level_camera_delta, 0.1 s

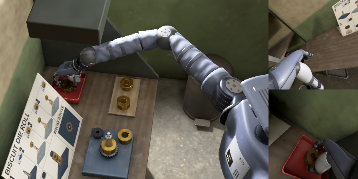R -239 1494 1189, 0 100 0, -97 0 24, 48, tips 15 14 125, 24 77 125, 6 78 126, -10 44 56, -22 42 51. L 76 1249 390, 0 100 0, 97 0 24, 96, tips 15 12 123, 21 -106 124, 4 -106 125, -13 -107 122, -28 -104 102. Base. Camera 1520, 3 79 62, 100 -3 0

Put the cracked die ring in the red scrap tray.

R501500500500499500485t501518497i499491499m500490498r500499500l501500500 L500500500 B500500500
